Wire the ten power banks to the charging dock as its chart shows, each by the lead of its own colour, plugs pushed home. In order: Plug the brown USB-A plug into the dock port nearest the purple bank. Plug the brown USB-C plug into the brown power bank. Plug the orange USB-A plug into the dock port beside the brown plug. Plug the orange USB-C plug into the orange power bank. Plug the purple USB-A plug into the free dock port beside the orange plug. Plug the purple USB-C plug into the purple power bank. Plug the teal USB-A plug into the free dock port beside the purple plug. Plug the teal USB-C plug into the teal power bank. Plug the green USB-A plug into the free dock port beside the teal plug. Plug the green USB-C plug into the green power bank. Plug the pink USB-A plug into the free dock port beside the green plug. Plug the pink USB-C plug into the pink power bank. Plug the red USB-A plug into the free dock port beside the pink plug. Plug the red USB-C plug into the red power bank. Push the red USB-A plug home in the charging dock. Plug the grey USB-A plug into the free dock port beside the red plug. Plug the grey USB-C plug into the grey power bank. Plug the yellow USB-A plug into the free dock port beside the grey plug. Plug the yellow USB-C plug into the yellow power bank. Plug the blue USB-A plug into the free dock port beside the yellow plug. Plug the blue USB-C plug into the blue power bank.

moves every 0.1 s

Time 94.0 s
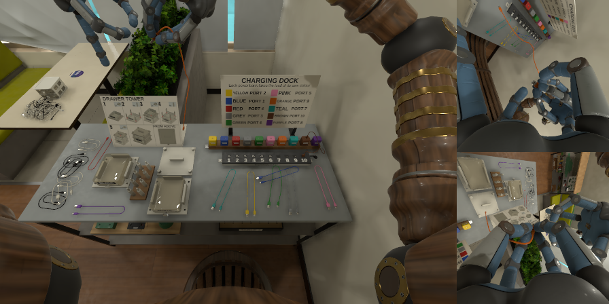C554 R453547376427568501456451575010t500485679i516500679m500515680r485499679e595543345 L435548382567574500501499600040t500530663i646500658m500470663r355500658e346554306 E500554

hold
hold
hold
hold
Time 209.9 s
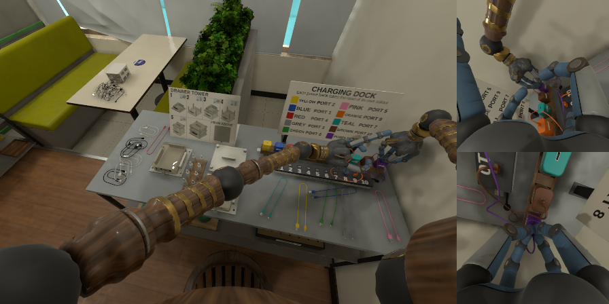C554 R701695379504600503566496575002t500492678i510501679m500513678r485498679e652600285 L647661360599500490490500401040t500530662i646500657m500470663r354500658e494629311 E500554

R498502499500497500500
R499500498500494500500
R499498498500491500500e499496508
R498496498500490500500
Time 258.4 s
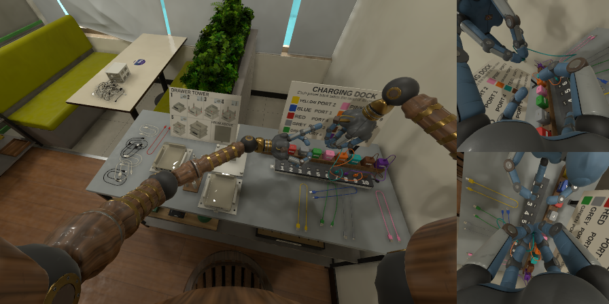C554 R611651368475597507558509581002t500490679i514500680m500511679r488500680e662594266 L593664371599500489489500401039t500530663i647500656m500471663r354500658e438646317 E500554

R557512487502494503500t500509495i484500491m500486492r516500491e504505473 L558507487
R558513491502493502500t500510494i482500490m500485491r517500490e503503479 L560507486
R556514497502492499500t500511493i481500489m500483490r519500489e501501491 L553506487
R555516505502492496500e500497504 L541503490e547492492
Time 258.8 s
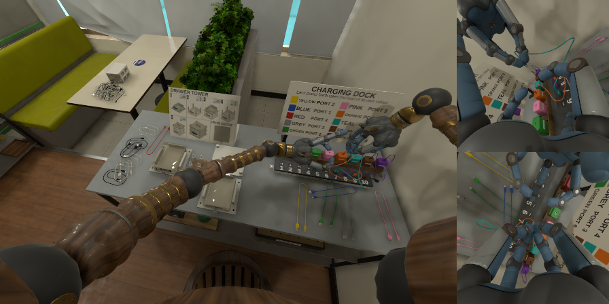C554 R632657366472596507549508587001t500490679i514500680m500511679r488500680e661596257 L614667367599500488488500401039t500530663i646500657m500471663r354500658e459642318 E500554

R555518513501492492500e499494517 L525502493
R553519522500491489500e498488531 L510502495
R549520529499491487500 L501499499
R543521535498491484500
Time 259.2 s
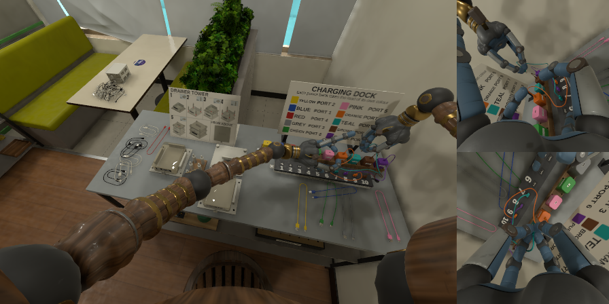C554 R656666375482598504538503592001t500490679i514500680m500511679r488500680e661592267 L621668365599500489489500401039t500530663i646500657m500471663r354500658e467641316 E500554

R534522534498492484500
R522524525498495488500
R512527513499497492500e488507525
R504529505e491510514
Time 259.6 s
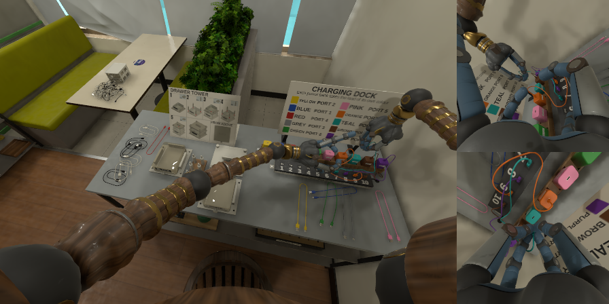C554 R669679385498600499529502596001t500490679i514500680m500511679r488500680e656592282 L621668365599500490490500401039t500530663i646500657m500471663r354500658e467641315 E500554

R499525501
R497518500t500510495i483500491m500486492r517500491
R497509500t500508496i485500492m500488493r514500492
R498503499501500499500
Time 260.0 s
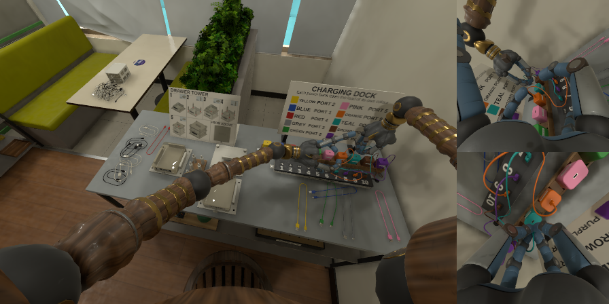C554 R669686386499600500530501596001t500490679i514500680m500511679r488499680e654596283 L621668365599500490490500401039t500530663i646500657m500471663r354500658e467641315 E500554

hold
hold
hold
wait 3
R499504497506494501500
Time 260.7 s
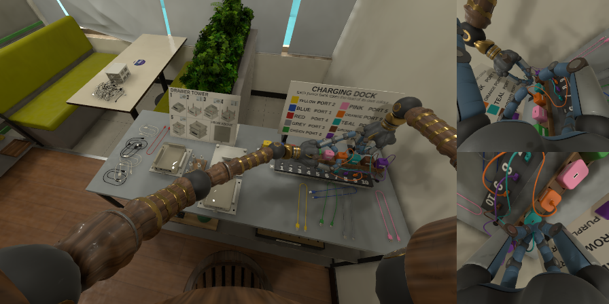C554 R669687386500600500530500596001t500490679i514500680m500511679r488499680e654596283 L621668365599500490490500401039t500530663i646500657m500471663r354500658e467641315 E500554

R500509495512489502500
R502512492514493504500
R502511493513498506500t500510494i483500490m500486492r517501490
R501509496509500504500t500511493i481500489m500484490r518501489
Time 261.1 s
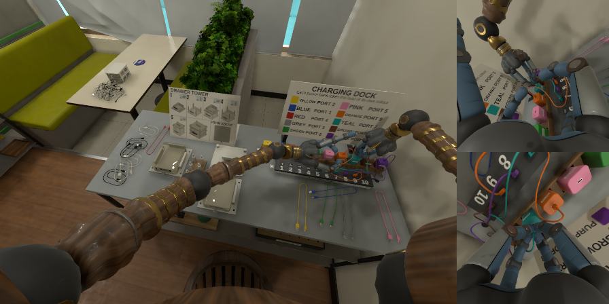C554 R670692384493598518520484597001t500490679i514500680m500511679r488500680e656604270 L621668365599500490490500401039t500530663i646500657m500471663r354500658e467641316 E500554

R499505499t500510494i483500490m500486491r517500490
R499502499t500508495i485500492m500488493r514500492
R500500498
R500500497499500499500m500487493r515500491
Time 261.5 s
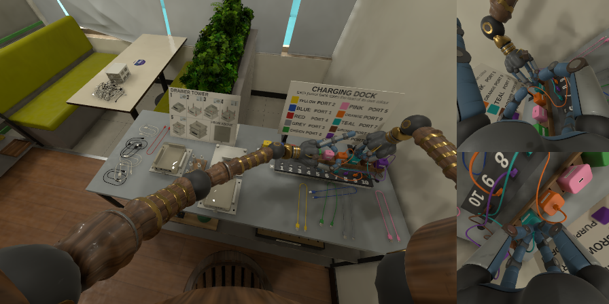C554 R670693384492598521521481596001t500490679i514500680m500511679r488500680e656606267 L621668365599500490490500401039t500530663i646500657m500471663r354500658e467641315 E500554

R500500497497500498500t500510495i483500491m500486492r517500491e499494511
R499500500494500497500t500511494i481500489m500484491r518500489e498490521
R498501502491499496500r519500489
R497502503490499495500
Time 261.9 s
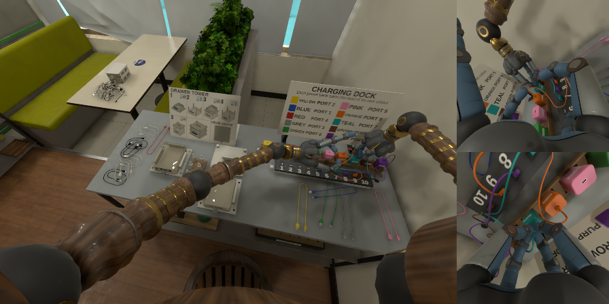C554 R670693385496599513519488597001t500490679i514500680m500511679r488500680e656602274 L622668365599500490490500401039t500530663i646500657m500471663r354500658e467641316 E500554

R497503503491500494500
R497504502493500495500
R497505500496500496500
hold
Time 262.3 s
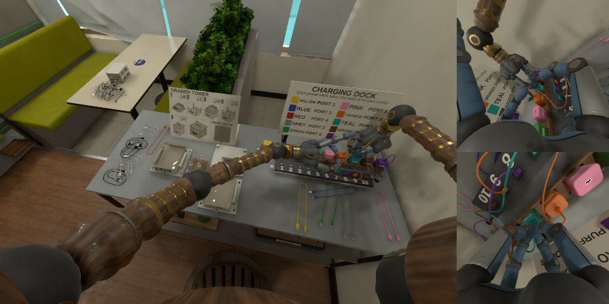C554 R670694386503600504518496598001t500491679i514500680m500511679r489500680e654600281 L622668365599500490490500401039t500530663i646500657m500471663r354500658e468641315 E500554

R499505498499500499500
hold
hold
R499502498
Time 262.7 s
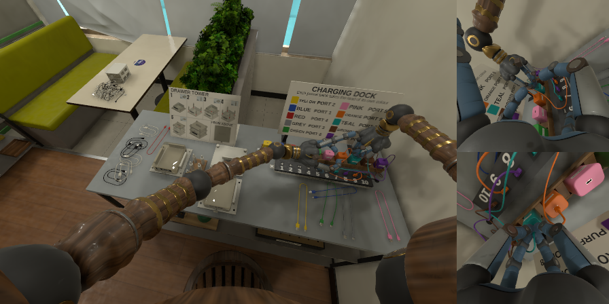C554 R669694386503600503518496598001t500491679i514500680m500511679r489500680e654599282 L622668365599500490490500401039t500530663i646500657m500471663r354500658e468641316 E500554

R499499498
R499494498
R499488498500500501500
R499484498t500509495i483500491m500486492r516500491
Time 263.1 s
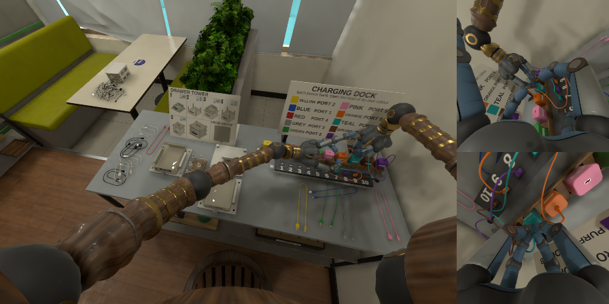C554 R669692385503600503518497598001t500490679i514500680m500511679r488500680e654598281 L622668365599500490490500401039t500530663i646500657m500471663r354500658e467641315 E500554

R499485498t500508496i485500492m500488493r514500492
R499491498
hold
hold
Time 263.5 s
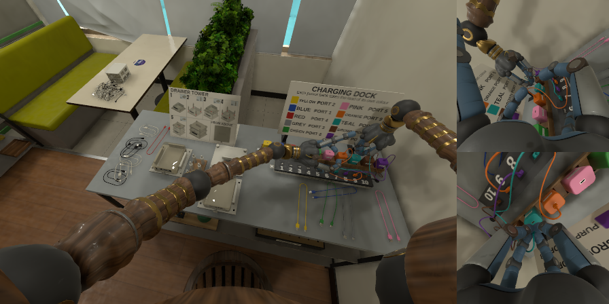C554 R669688385502600503518497598001t500490679i514500681m500511679r488500680e655597281 L621668365599500490490500401039t500530663i646500657m500471663r354500658e467641315 E500554

hold
hold
R498498499
hold
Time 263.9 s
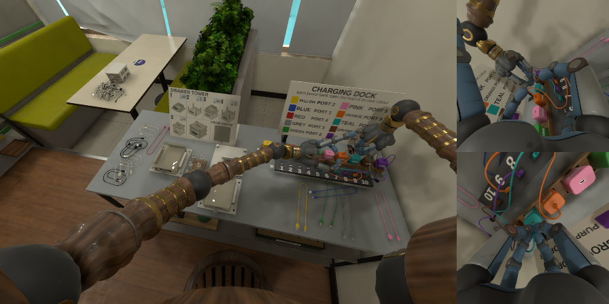C554 R669688385502600503518497598001t500490679i514500681m500511679r488500680e655597281 L621668365599500490490500401039t500530663i646500657m500471663r354500658e467641315 E500554

hold
R500502497506500501500e502506489
R502506496513500502500
R502509494515500504500
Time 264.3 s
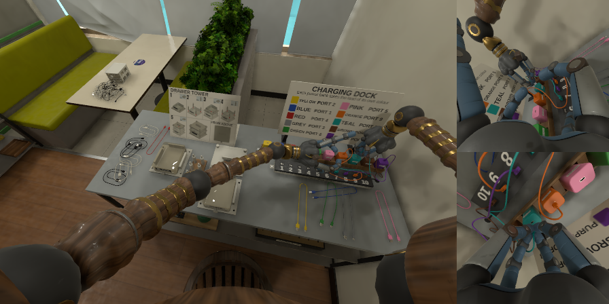C554 R670690385500599514518486597001t500490679i514500681m500511679r488500680e657600274 L621668365599500490490500401039t500530663i646500657m500471663r354500658e467641315 E500554

R501511494514500506500t500510494i483500490m500485491r517500490
R500509496t500511493i481500489m500484490r518500489
R499505498503500501500m500483490r519500489
R499502499t500508495i485500492m500488493r514500492
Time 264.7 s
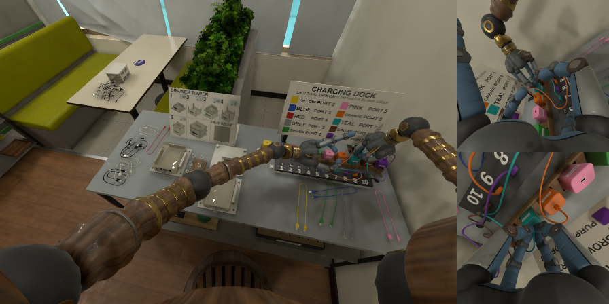C554 R670694385496597524519477595001t500490679i514500680m500511679r488500680e656606266 L621668365599500490490500401039t500530663i646500657m500471663r354500658e467641316 E500554

R500501498
R501500497499500500500t500509495i484500491m500486492r516500491e500497506
R501500498497500499500t500510494i482500490m500485491r517500490
R499500500494500497500t500511494i481500489m500483490r519500489
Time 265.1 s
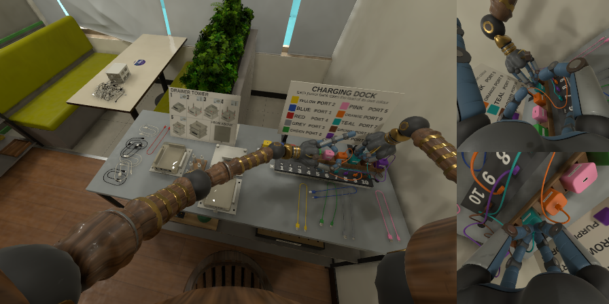C554 R670694384497598521519480596001t500490679i514501680m500511679r488499680e657605266 L622668365599500490490500401039t500530663i646500657m500471663r354500658e467641316 E500554

R497500502491500495500
R496501504490499494500
R496502504491499494500
R496503502494500495500
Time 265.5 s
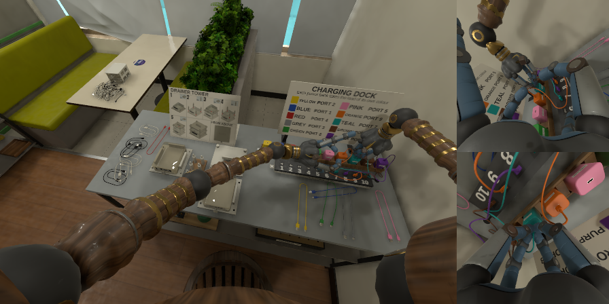C554 R670694385503599510517490598001t500490679i513500680m500511679r488499680e656601276 L622668365599500490490500401039t500530663i646500657m500471663r354500658e467641315 E500554

R497505500496500496500
hold
hold
hold
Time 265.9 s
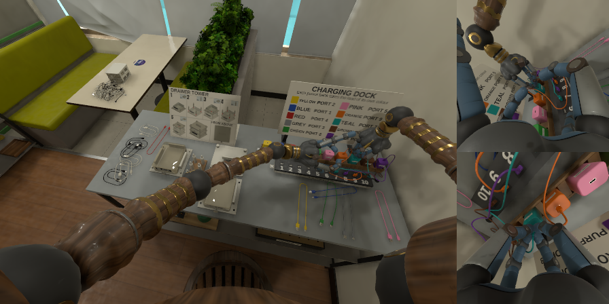C554 R670694386507600507517492598001t500490679i513501680m500511679r488499680e655600279 L622668365599500490490500401039t500530663i646500657m500471663r354500658e468641316 E500554

hold
R498502499500497500500
R498499499500494501500
R498500499500492501500
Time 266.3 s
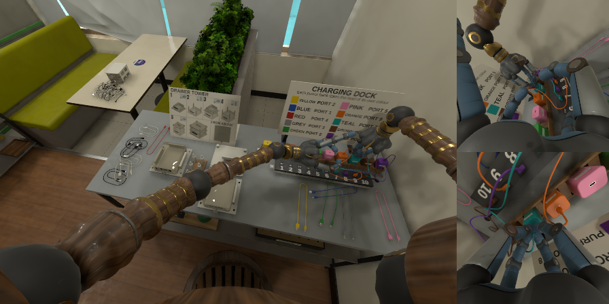C554 R670693386506600507512493599001t500490679i513501680m500511679r488499680e655600279 L622668365599500490490500401039t500530663i646500657m500471663r354500658e468641316 E500554

R499500498500490500500
R498501498500490500500
R498501499500492500500e498498506
R498502499
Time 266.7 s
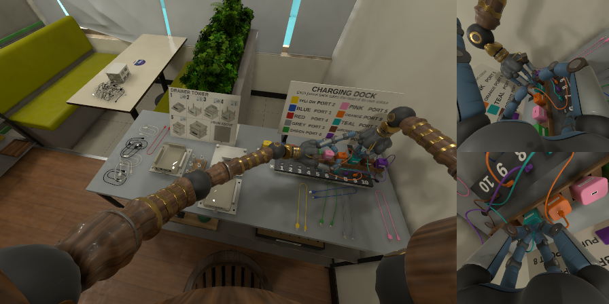C554 R670694386504600507498493600001t500490679i513501680m500511679r488499680e655599279 L622668365599500490490500401039t500530663i646500657m500471663r354500658e467642315 E500554

R498504499
hold
hold
hold
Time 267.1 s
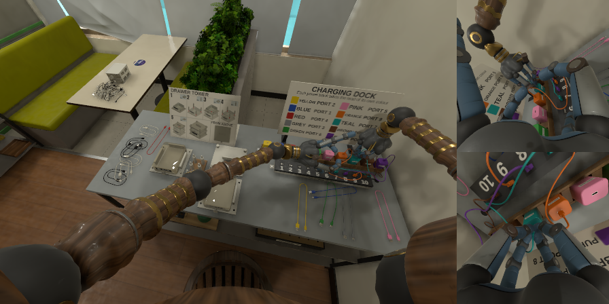C554 R670694386504600508498492600001t500490679i513501680m499511679r488499680e655599279 L622668365599500490490500401039t500530663i646500657m500471663r354500658e468641316 E500554

R498501498499513500500
R498500498499526500500
R498500499500523500500
R498500498500515500500
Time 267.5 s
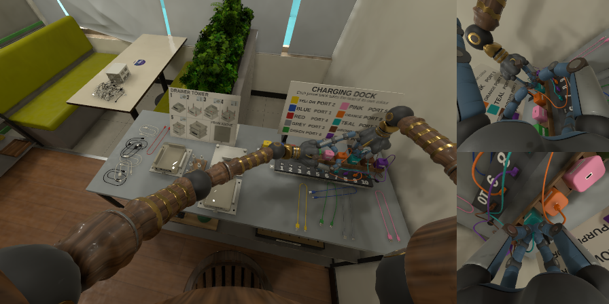C554 R669694385506600506527493596001t500490679i513501680m500511679r488499680e654600279 L622668365599500490490500401039t500530663i646500657m500471663r354500658e467641315 E500554

R498500498500510499500e498500506
R498501499500507499500
R499502499500504500500
R499503499
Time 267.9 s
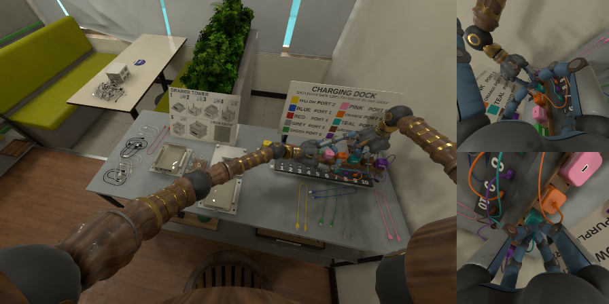C554 R670694386507600505535493593001t500490679i513500680m500511679r488500680e655600280 L622668365599500490490500401039t500530663i646500657m500471663r354500658e467641315 E500554

hold
hold
R498502499500498500500
R498501499500495500500
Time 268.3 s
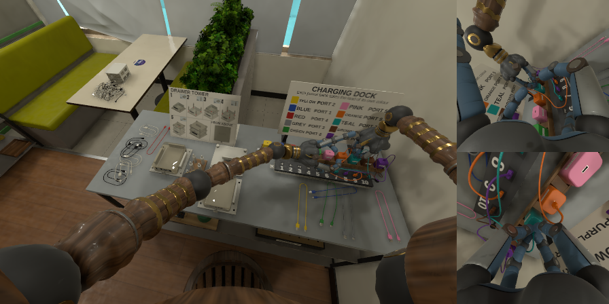C554 R670694386506600505533493594001t500490679i513500680m500511679r488500680e654600280 L622668365599500490490500401039t500530663i646500657m500471663r354500658e467641316 E500554

R499499498500491500500
R499496498500489500500
R499492499500490500500
R498488499500493499500
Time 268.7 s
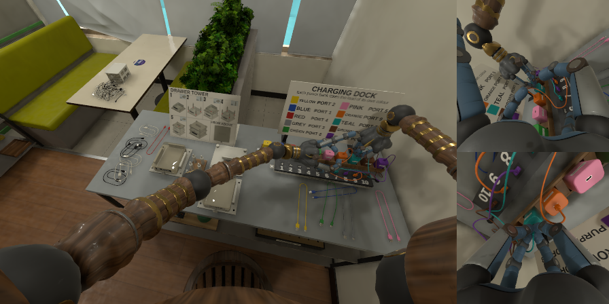C554 R669692385506600506519493598001t500490679i513500680m500511679r488500680e655599279 L621668365599500490490500401039t500530663i646500657m500471663r354500658e467641315 E500554

R498486498500496499500
R499487498
R499492499
hold
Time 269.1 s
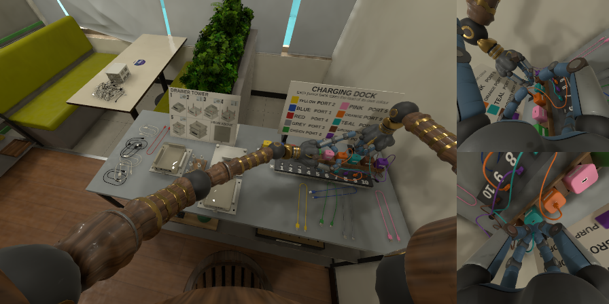C554 R669688385506600506517493598001t500490679i513500680m500511679r488500680e656597278 L621668365599500490490500401039t500530663i646500657m500471663r354500658e467641315 E500554

hold
hold
hold
R499501498504500502500
R499504497507500503500e501509486
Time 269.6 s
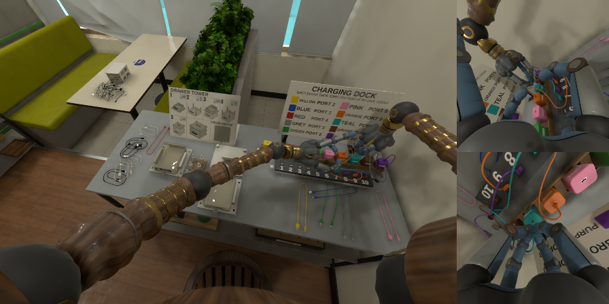C554 R669689385505600508517491598001t500490679i513500680m500511679r488500680e656598276 L621668365599500490490500401039t500530663i646500657m500471663r354500658e467641315 E500554

R500508495510500505500e502513479
R500511495512500506500
R501510496508501504500
R500505498
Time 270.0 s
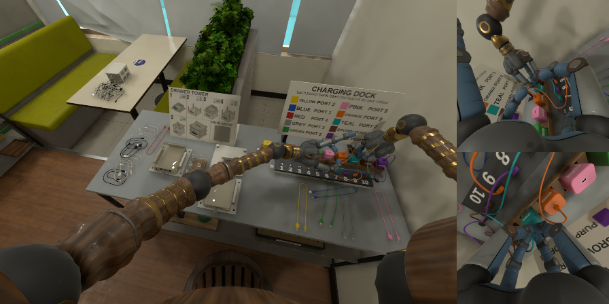C554 R670693385498598521519479596001t500490679i513500680m500511679r488500680e657604267 L621668365599500490490500401039t500530663i646500657m500471663r354500658e467641316 E500554

R499501499501500500500
R499500498
R500500497499500499500
R500500498497500498500
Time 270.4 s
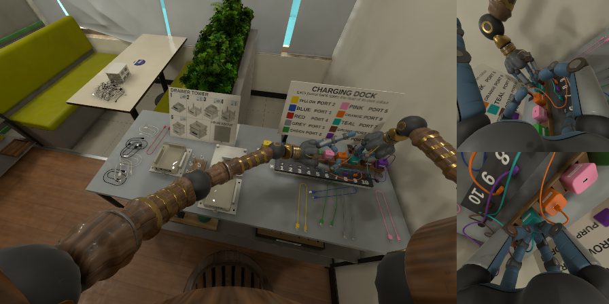C554 R670694384499598521518479596001t500490679i513500680m500511679r488500680e657604267 L621668365599500490490500401039t500530663i646500657m500471663r354500658e467641315 E500554

R499500500494499497500
R498501502492499495500
R497502503491500494500
R496503503491500494500
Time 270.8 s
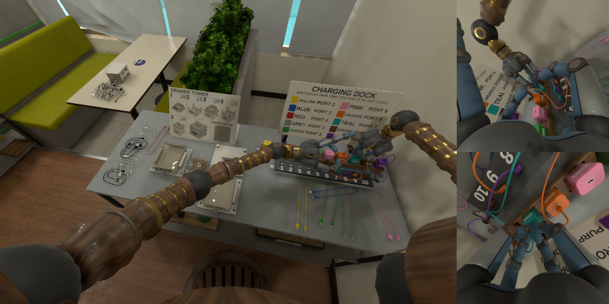C554 R670694385505599512517488598001t500490679i513501680m500511679r488499680e656601275 L622668365599500490490500401039t500530663i646500657m500471663r354500658e467641316 E500554

R496504502493500495500
R496505501496500496500
R498506499498500498500
R498506499
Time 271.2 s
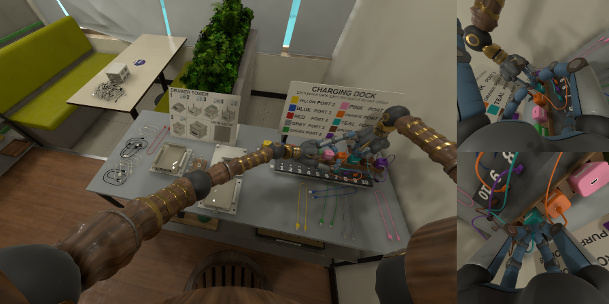C554 R670694386510599505516493598001t500490679i513500680m500511679r488499680e655599281 L622668365599500490490500401039t500530663i646500657m500471663r354500658e468641316 E500554

hold
hold
hold
R498502499499497501500
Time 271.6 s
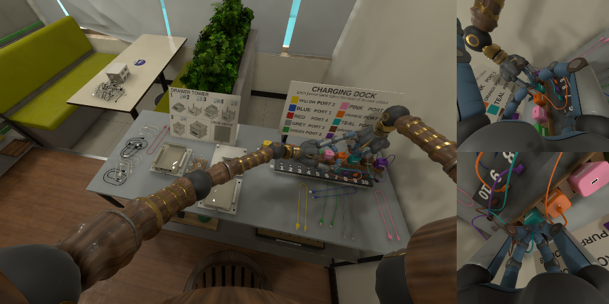C554 R670694386510599505516494598001t500490679i513501680m499511679r488499680e655599281 L622668365599500490490500401039t500530663i646500657m500471663r354500658e468641316 E500554

R498500499500493501500
R499500499500491500500
R499501498500490500500
R498501499500491500500e499498504
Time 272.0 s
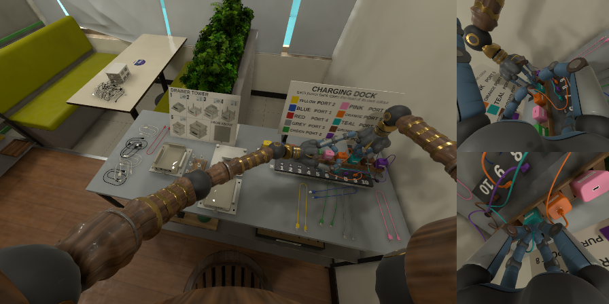C554 R669693386508600505504494600001t500490679i513501680m499511679r488499680e655599280 L622668365599500490490500401039t500530663i646500657m500471663r354500658e467641315 E500554

R498502499500493500500
R499503499500495500500
R499504499
hold
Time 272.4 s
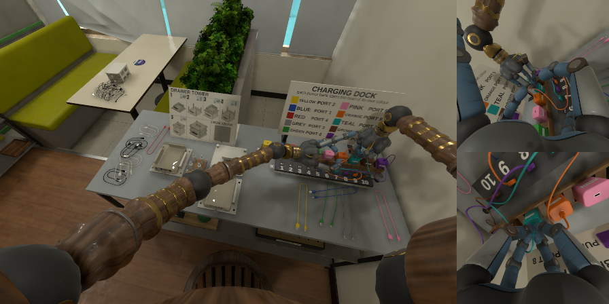C554 R670693386508600506497494600001t500490679i513501680m499511679r488499680e655598280 L622668365599500490490500401039t500530663i646500657m500471663r354500658e467641316 E500554

R498504499
hold
hold
R499501499500514500500
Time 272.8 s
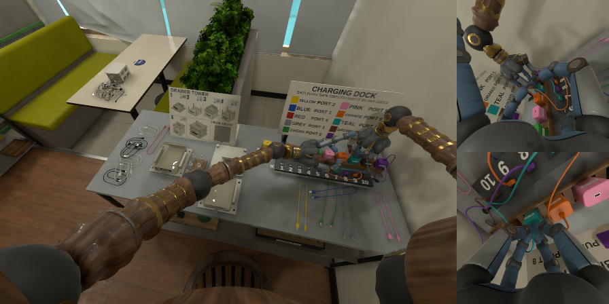C554 R670694386508600506497494600001t500490679i513501680m499511679r488499680e655598280 L622668365599500490490500401039t500530663i646500657m500471663r354500658e467641316 E500554

R498499499500526500500
R498499499500523500500
R498500499500515500500e496501507
R498500499500510500500
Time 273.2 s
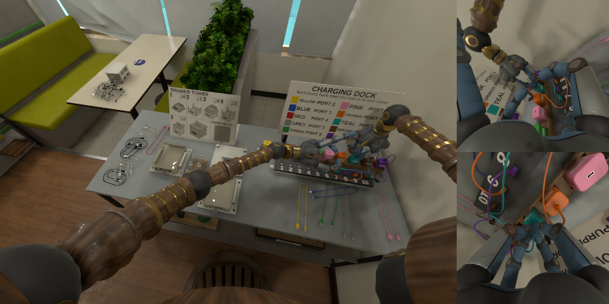C554 R669694386509600503526494597001t500490679i513501680m500511679r488499680e654599281 L622668365599500490490500401039t500530663i646500657m500471663r354500658e467641315 E500554

R499501499500508500500
R499502499
R499503498
R499504498
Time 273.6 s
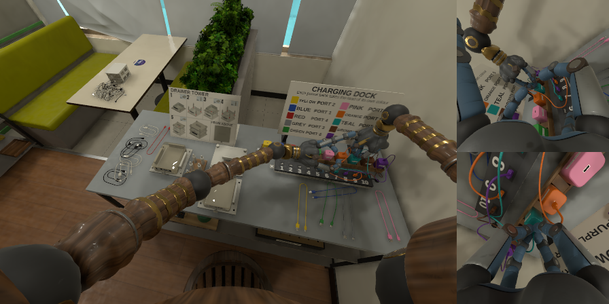C554 R669694386509600502534494594001t500490679i513500680m500511679r488500680e654599282 L622668365599500490490500401039t500530663i646500657m500471663r354500658e467641315 E500554

hold
hold
R499502499500498500500
R499501499500495500500
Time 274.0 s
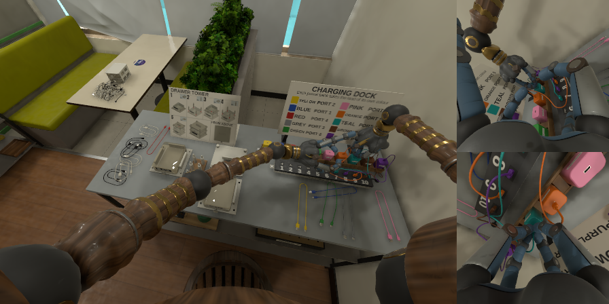C554 R670694386509600503532494595001t500490679i513500680m500511679r488500680e654600282 L622668365599500490490500401039t500530663i646500657m500471663r354500658e468641316 E500554

R499499498500491500500
R499496498500489500500
R499492499500490500500
R498488499500493500500
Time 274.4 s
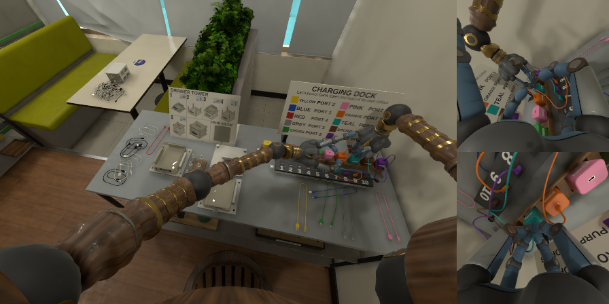C554 R669692386509600504518495598001t500490679i513500680m500511679r488499680e654599280 L621668365599500490490500401039t500530663i646500657m500471663r354500658e467641315 E500554

R498486499
R499487498500499500500
R499492499
R499497499
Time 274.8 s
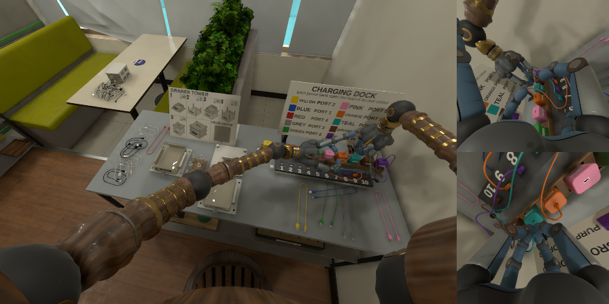C554 R669688386509600504516495599001t500490679i513500680m500511679r488499680e655597280 L621668365599500490490500401039t500530663i646500657m500471663r354500658e467641315 E500554

hold
hold
hold
R499501497506500501500e502505490
R500504495511500503500
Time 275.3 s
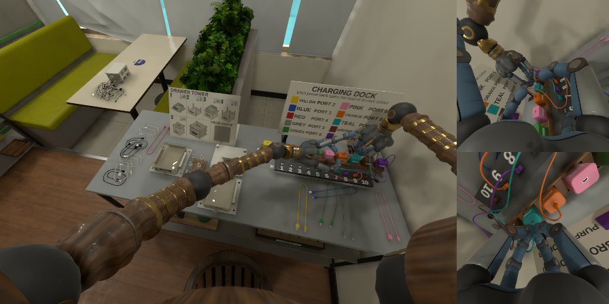C554 R669689385507599509516490598001t500490679i513500680m500511679r488499680e656597277 L621668365599500490490500401039t500530663i646500657m500471663r354500658e467642315 E500554

R501509493513501505500
R501511494513501506500
R500509496508501504500
R500505498
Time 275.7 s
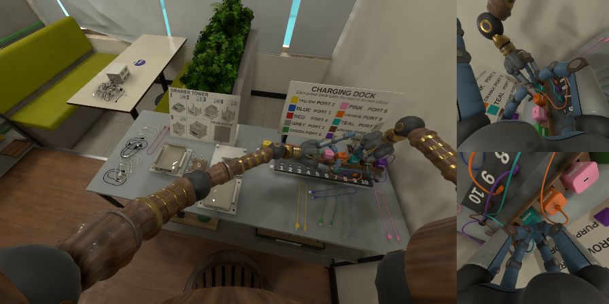C554 R669694385501597523519477596001t500490679i513500680m500511679r488499680e656605266 L621668365599500490490500401039t500530663i646500657m500471663r354500658e467641316 E500554

R499502499501500500500
R500501498
R500500497499500499500
R500500497497500498500
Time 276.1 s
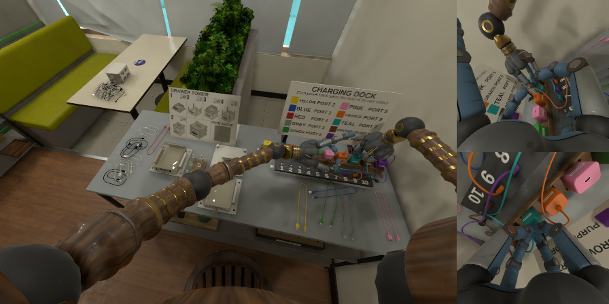C554 R670694384502597523518477596001t500490679i513501680m500511679r488499680e657606265 L621668365599500490490500401039t500530663i646500657m500471663r354500658e467641315 E500554

R499500500494499497500e499491520
R498500502491499496500
R497501503490499495500
R496502503491500494500
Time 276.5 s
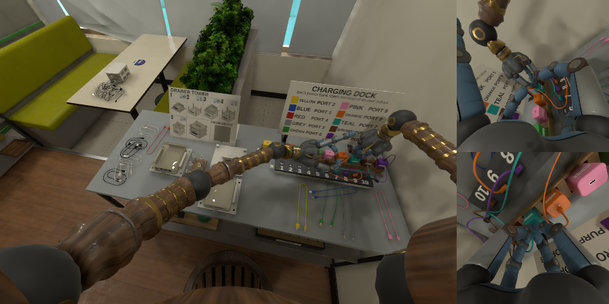C554 R670694385507599511516488598001t500490679i513501680m500511679r488499680e656601274 L622668365599500490490500401039t500530663i646500657m500471663r354500658e467641315 E500554

R497503502494500495500
R497505501496500496500
hold
hold
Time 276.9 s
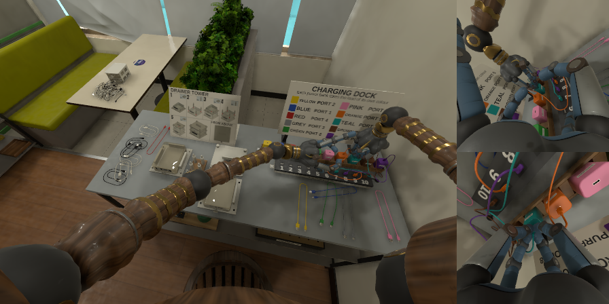C554 R670694386512599506516492598001t500490679i513501680m500511679r488499680e655599280 L622668365599500490490500401039t500530663i646500657m500471663r354500658e468641316 E500554

hold
hold
R499504499500500501500
R499506499
